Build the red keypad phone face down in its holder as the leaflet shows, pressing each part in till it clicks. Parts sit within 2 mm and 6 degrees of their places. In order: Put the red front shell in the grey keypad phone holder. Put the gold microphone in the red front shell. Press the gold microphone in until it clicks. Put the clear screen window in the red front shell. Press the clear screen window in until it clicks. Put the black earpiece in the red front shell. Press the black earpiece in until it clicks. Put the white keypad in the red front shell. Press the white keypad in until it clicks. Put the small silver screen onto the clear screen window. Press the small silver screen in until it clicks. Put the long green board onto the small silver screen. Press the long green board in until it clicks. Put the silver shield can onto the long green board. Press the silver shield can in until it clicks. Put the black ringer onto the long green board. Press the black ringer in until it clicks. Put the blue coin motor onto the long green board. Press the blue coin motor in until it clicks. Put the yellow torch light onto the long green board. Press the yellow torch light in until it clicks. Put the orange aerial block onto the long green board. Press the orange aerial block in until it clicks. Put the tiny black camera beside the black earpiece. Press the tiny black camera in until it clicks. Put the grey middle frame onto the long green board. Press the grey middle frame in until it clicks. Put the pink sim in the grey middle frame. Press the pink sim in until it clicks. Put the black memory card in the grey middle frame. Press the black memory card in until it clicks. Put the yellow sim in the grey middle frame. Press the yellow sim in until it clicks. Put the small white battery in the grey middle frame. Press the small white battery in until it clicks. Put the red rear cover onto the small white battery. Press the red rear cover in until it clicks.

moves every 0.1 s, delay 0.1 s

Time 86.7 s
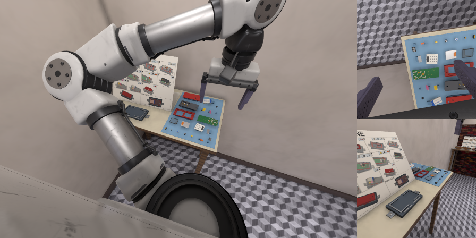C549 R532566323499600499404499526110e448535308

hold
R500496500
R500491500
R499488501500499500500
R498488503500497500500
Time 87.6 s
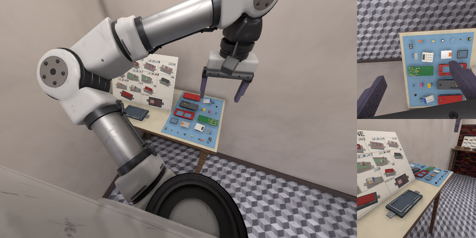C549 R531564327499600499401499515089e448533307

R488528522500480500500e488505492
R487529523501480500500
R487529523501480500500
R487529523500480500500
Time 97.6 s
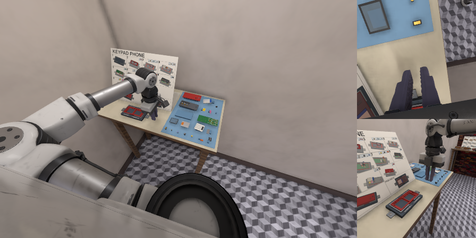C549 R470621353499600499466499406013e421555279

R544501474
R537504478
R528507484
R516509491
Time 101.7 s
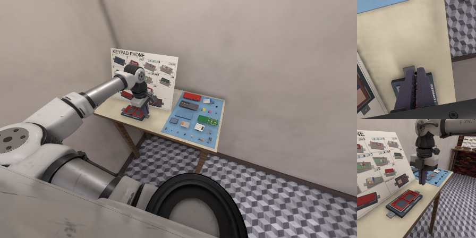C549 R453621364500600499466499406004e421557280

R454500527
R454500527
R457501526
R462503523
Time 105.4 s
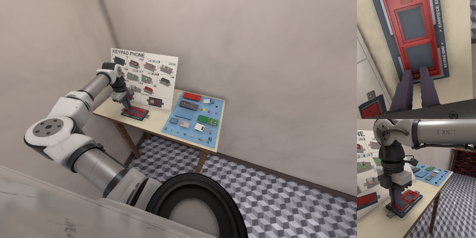C549 R423627381500600499466499406012e424565291

hold
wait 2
R500501500
R500503500
R500505500
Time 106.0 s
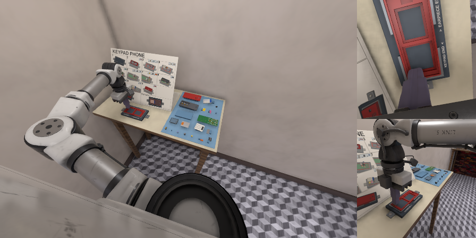C549 R423627381500600499466499406000e424565291

R500507500
R500506500
R501505500
R501504500
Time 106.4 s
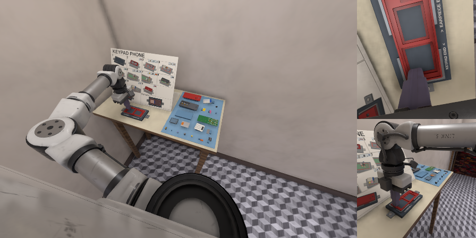C549 R423630381500600499466499406000e424566291

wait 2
R500499500
R501493499
R504483498500498500500
R509477497500494500500
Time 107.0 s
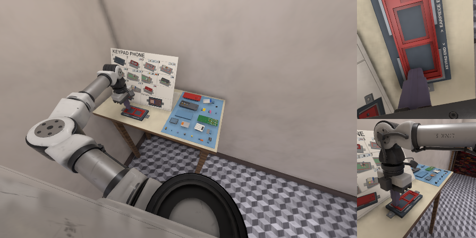C549 R424629381500600499466499406000e424565291

R516481495500490500500
R522490493500486500540
R526496491500483500540
R528498490500481500540
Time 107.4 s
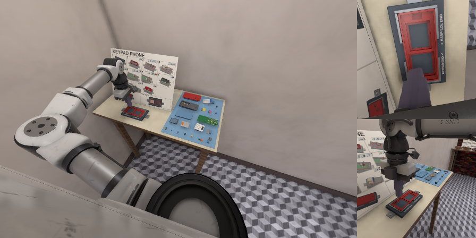C549 R429622379499600499478499402000e424561289

R530500490500480499540
R531501490500480499540
R530500490500481500540
R530500490500481500540
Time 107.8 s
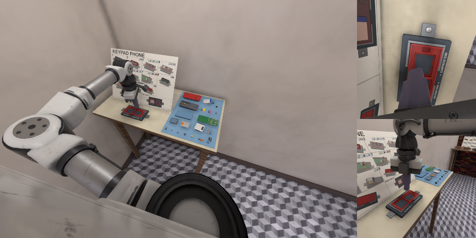C549 R441621375499600499505499400002e424558287

R530500490500480499536
R530500490500480499500
R529500490500481500500
R530500490500481500500
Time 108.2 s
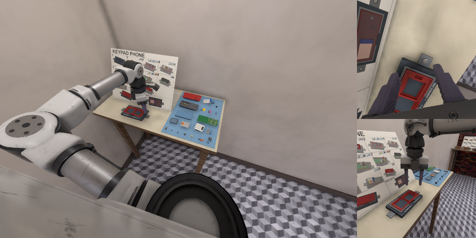C549 R453621371499600499532499405052e424555286

R530500490500480500500
R530500490500480499500
R529500490500481499500
R530500490500481500500
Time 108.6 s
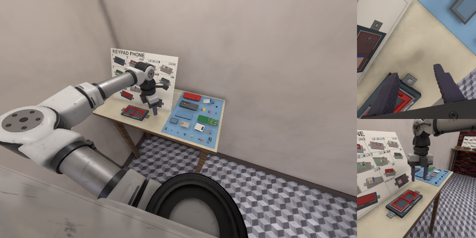C549 R465621367499600499557500418052e425552287

R530500490500481500500
R530500490500480500500
R529500490500480499500
R530500490500481499500e504500508
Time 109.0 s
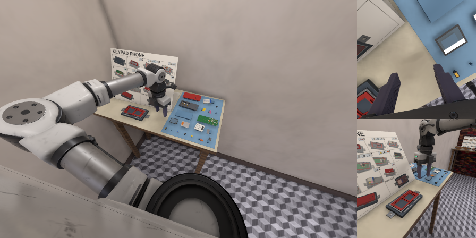C549 R477621363499600499577500436052e427549289

R528500490500482500500e502508509
R525501491500484500500e503507509
R520504493500487500500
R515507495500490500500
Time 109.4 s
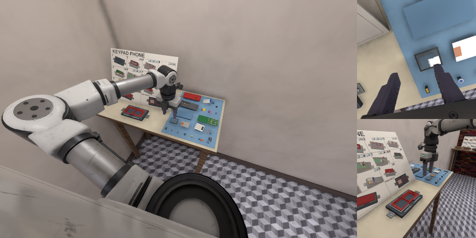C549 R488621359499600499590500457052e429550293

R509510497500494499500
R504509499
R501506500
hold
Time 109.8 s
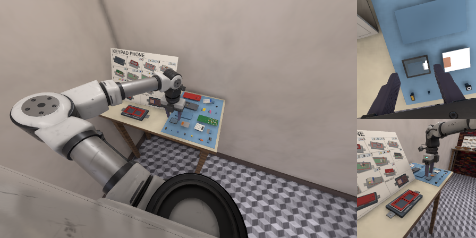C549 R493624358500600499594500466052e430550295

hold
hold
R500504500
R500508500
R500512500500500501500
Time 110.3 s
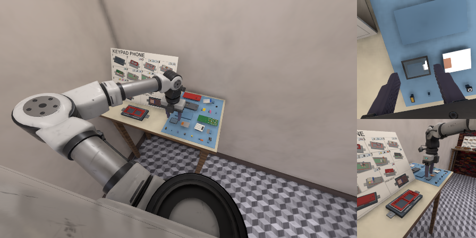C549 R493625358500600499594500466052e430550295

R500513500
R500511500
R500507500
R500503500
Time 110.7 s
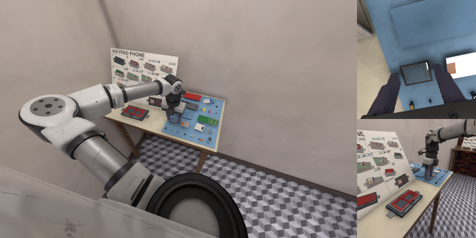C549 R493630358499600499594501466052e430552296

hold
hold
R500500500501500500490
hold
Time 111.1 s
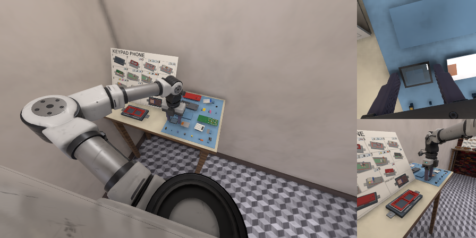C549 R493631358499600499594501466052e430553296

hold
hold
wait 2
R500495500
R499490500
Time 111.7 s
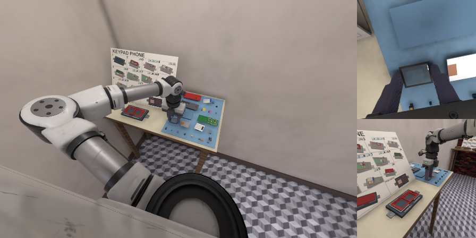C549 R493631358499600500594501466044e430553296

R495482501
R489479503
R476481507
R463487511
